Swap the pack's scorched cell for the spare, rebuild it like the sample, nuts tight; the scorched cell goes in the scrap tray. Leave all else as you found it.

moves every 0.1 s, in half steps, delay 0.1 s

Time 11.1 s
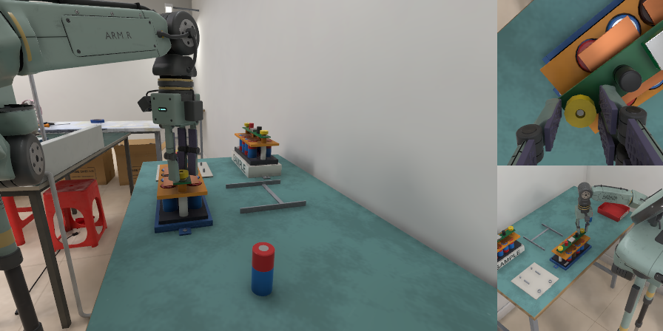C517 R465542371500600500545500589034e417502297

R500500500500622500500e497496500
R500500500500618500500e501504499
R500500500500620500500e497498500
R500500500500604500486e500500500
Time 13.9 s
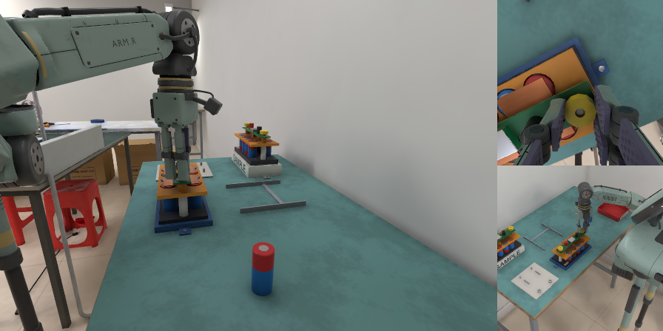C517 R465541371500600500493500400025e421508297

R500500500500378500500e511516500
R500500500500388500500e524536501
R500500500500430500500
R500500500500472500500
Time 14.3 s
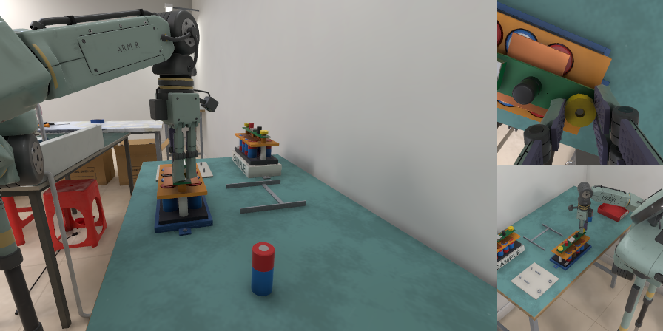C517 R465541371500600500568500427025e423511297

hold
hold
R500500500500550500510e482472499
R500500500500598500509e465446499
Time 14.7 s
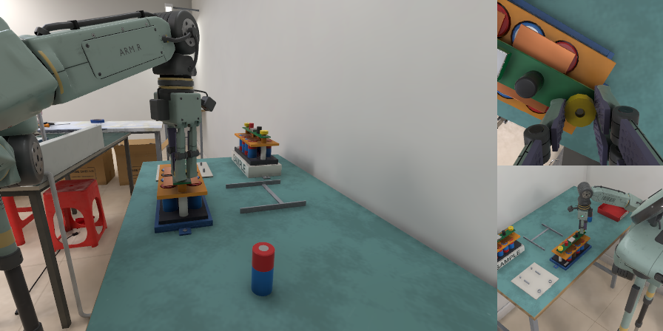C517 R465541371500600500570500428026e425513297

R500500500500620500500e456436502
R500500500500622500500e469456503
R500500500500622500500e480474503
R500500500500620500500e493490502
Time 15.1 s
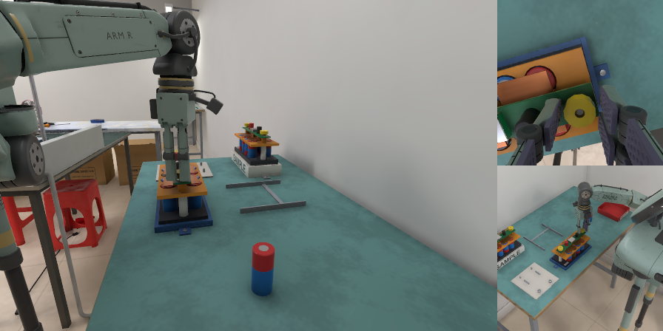C517 R465541371500600500490500400034e417503297

R500500500499620499500e501502499
R500500500499618499500e501502499
R500500500500620500500e501504499
R500500500500618500500e497496500
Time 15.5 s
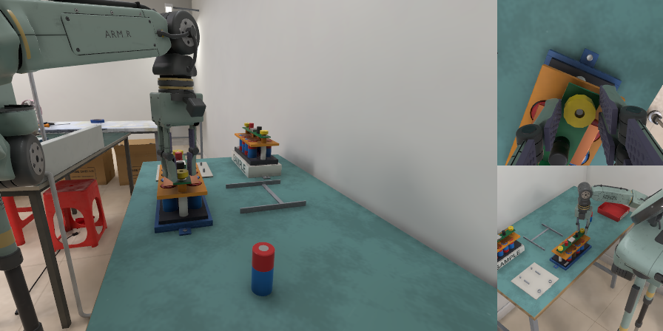C517 R465541371500600500417500444034e417502298

R501500501500618500500e500498500
R500500500500622500500e503504500
R500500500500622500500e501504499
R500500500500620500500e500500500
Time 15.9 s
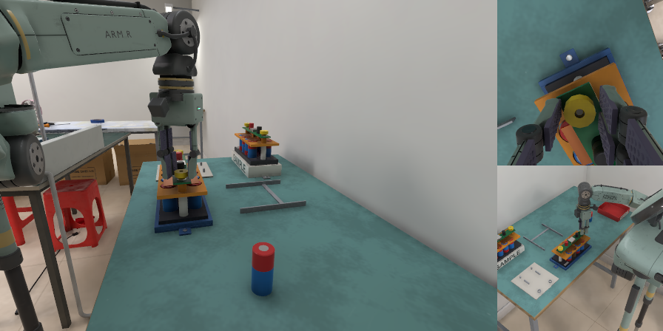C517 R465541371500600500404500528034e417502298

R500500500500618500500e499496501
R500500500500620500500e500500500
R500500500500620500500e504508498
R500500500500622500500e500500500
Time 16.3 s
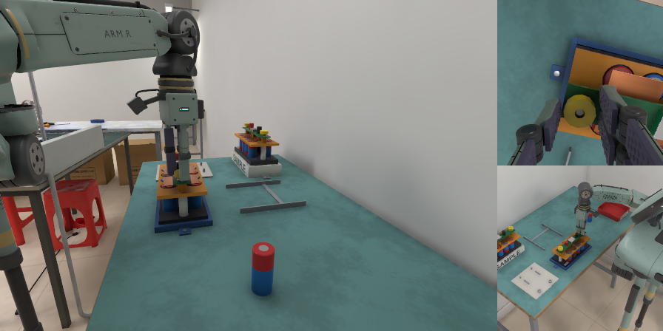C517 R465541371500600500459500591034e416501298

R500500500500622500500e499496501
R500500500500620500500e500500500
R500500500500620500500e503504500
R500500500500618500500e503504500
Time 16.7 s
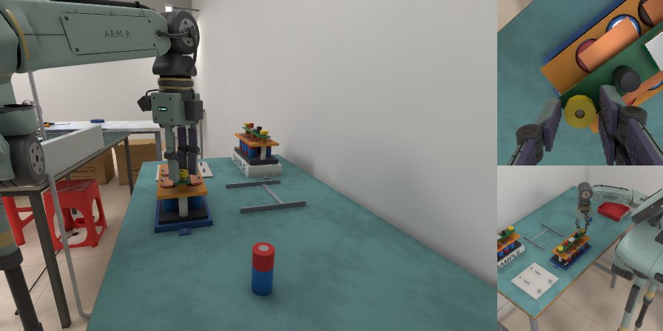C517 R465541371500600500546500589034e417501297

R500500500500618500500e499496501
R500500500500620500500e499496501
R500500500500620500500e500500500
R500500500500606500486e503504500
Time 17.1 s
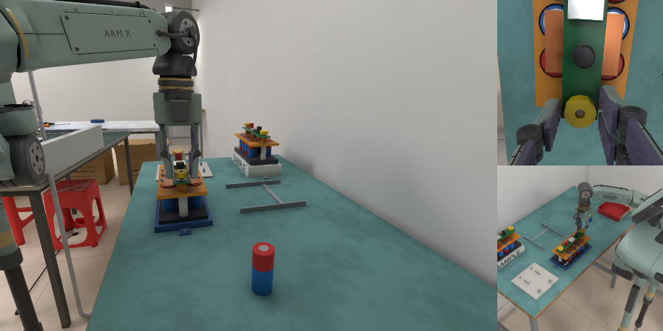C517 R465541371500600500597500523034e416501298

R500500500500524500500
R500498500500434500500
R500500500500388500500e524536498
R500500500500378500500e506508500
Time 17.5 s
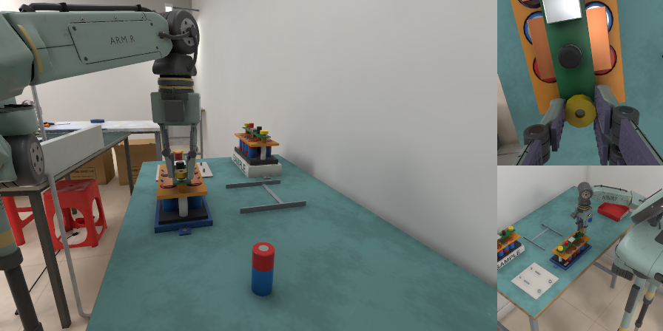C517 R465541371500600500597500525025e420506297

R500500500500380500500e500500500
R500500500500380500500e500500500
R500500500500380500500e501502501
R500500500500378500500e500500500
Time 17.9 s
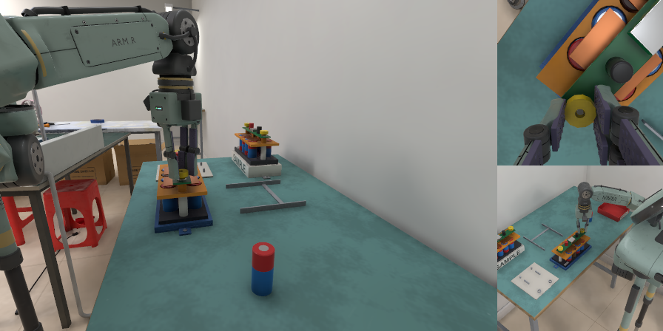C517 R465541371500600500543500590025e421507297

R500500500500380500500e501500501
R500500500500378500500e500498500
R500500500500378500500e501500501
R500500500500380500500e499498501
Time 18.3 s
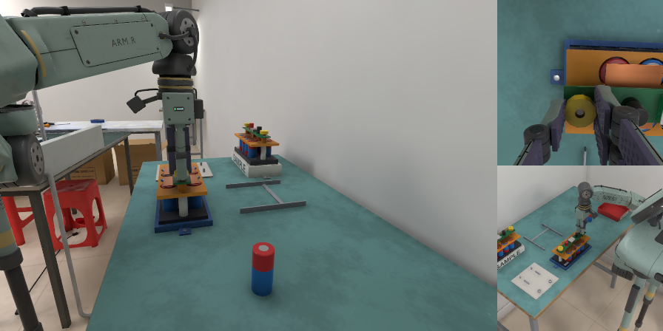C517 R465541371500600500457500590025e421508297

R500500500500382500500e501500501
R500500500500378500500e501500501
R500500500500378500500e503502500
R500500500500378500500e499498501
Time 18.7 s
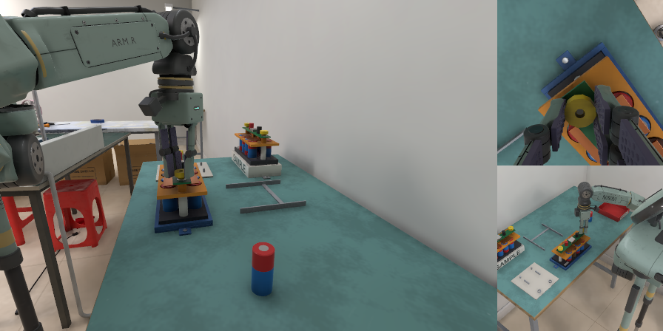C517 R465541371500600500403500525025e421508297

R500500500500380500500e501500501
R500500500500378500500e500500500
R500500500500378500500e503502500
R500500500500380500500e499496501
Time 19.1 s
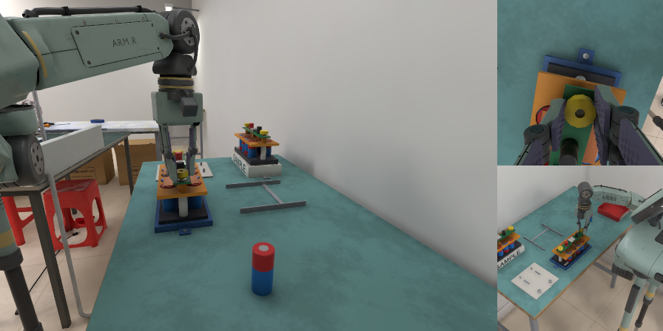C517 R465541371500600500419500442025e421508297

R500500500500378500500e500500500
R500500500500380500500e500500500
R500500500500378500500e503504500
R500500500500380500500e500500500
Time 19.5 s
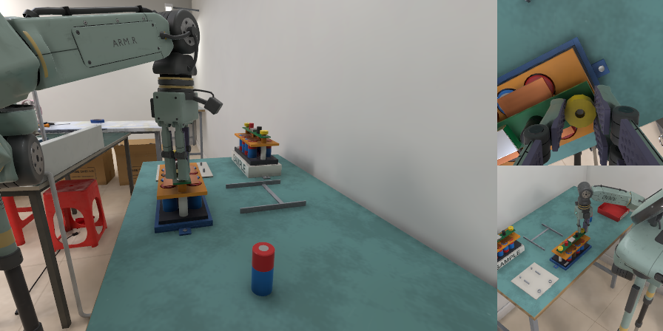C517 R465541371500600500494500400025e421508297

R500500500500380500500e511516500
R500500500500388500500e517526500
R500500500500430500500e510514501
R500500500500472500500
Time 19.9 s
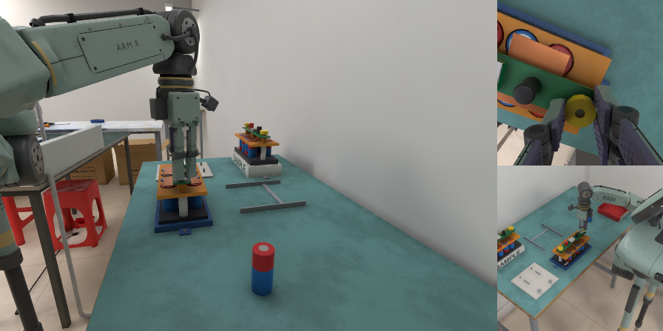C517 R465541371500600500568500427025e423511297

hold
hold
R500500500500548500510e482474499
R500500500500598500508e463448501
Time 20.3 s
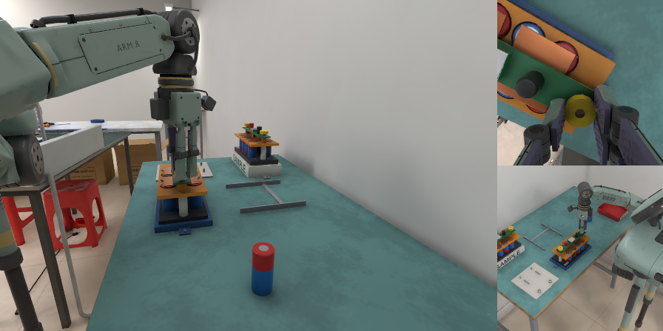C517 R465541371500600500569500428025e423511297

R500500500500618500500
R500500500500618500500e476468502
R500500500500620500500e494492500
R500500500500620500500e501502499
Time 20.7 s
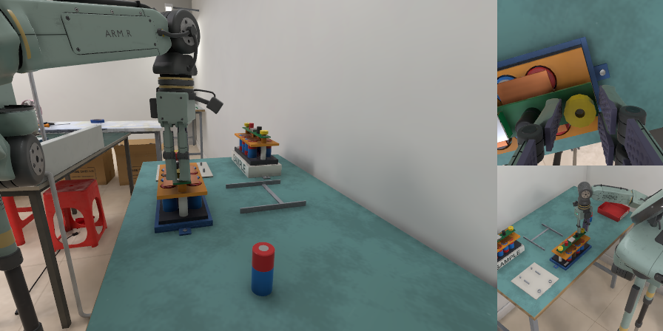C517 R465541371500600500491500400033e417502298

R500500500500620500500e501502499
R500500500499618499500e497496500
R500500500499620499500e497498500
R500500500500622500500e501504499
